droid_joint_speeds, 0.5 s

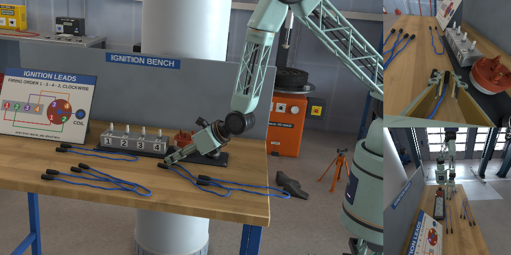R joints -19 48 125 42 -46 -6, 855 114 29, 73 -26 -64, -33 -94 0, 17. Torso joints 162. Base. Camera 604 1558 692, 12 -93 -34, -99 -15 7

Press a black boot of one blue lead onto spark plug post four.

[0.00, 0.00, 0.00, 0.00, 0.00, 0.00, 1.00, 0.000, 0.000, 0.000, 0.000]
